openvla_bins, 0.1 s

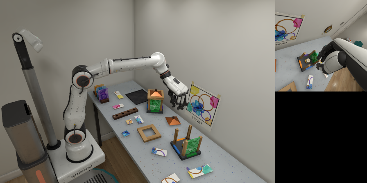R 236 84 1010, 0 89 46, 85 24 -46, 14, tips 22 49 176, 34 85 178, 9 84 178, -14 56 94, -30 55 84. Base. Camera 903, 2 -86 -51

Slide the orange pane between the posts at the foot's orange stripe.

114 120 139 129 115 121 26 128 128 128 128 128 128 128 128 128 128 128 128 128 128 128 128 128 128
